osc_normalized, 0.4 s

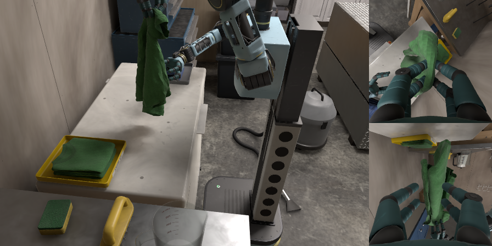R 425 -13 184, 30 95 0, -95 30 0, 43, tips 18 -30 131, 19 30 131, -19 30 131, -19 -30 131. L 432 151 480, 10 46 -88, 65 64 40, 0, tips 19 9 132, 19 -7 132, -19 -11 131, -19 3 131. Base. Camera 193 1132 764, 10 -80 -59, -99 -13 1

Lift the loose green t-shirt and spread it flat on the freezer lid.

[0.204, 0.086, 0.019, 0.012, 0.002, 0.164, 0.23, 0.000, 0.000, 0.000, 0.000, 0.000, 0.000, 0.000, 0.000, 0.000, 0.000, 0.000, 0.000, 0.000, 0.000, 0.000, 0.000, 0.000, 0.000, 1.00, 0.000, 0.000, 0.000, 0.000, 0.000, 0.000, 0.000, 0.000, 0.000, 0.000, 0.000, 0.000, 0.000, 0.000, 0.000]
